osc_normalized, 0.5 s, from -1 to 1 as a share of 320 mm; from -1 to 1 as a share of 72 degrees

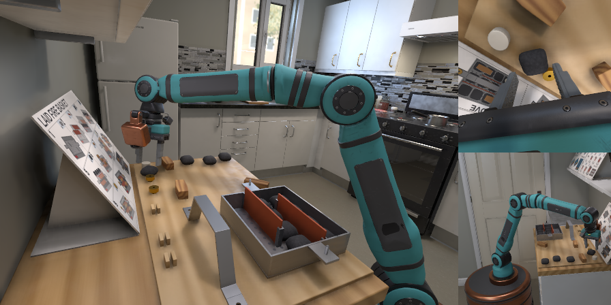R 802 -344 61, 7 16 -98, -92 40 0, 57. Camera 716 420 355, -22 -92 -32, -98 20 7

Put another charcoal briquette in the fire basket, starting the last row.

[0.006, 0.014, -0.081, 0.000, 0.000, 0.000, -0.04]
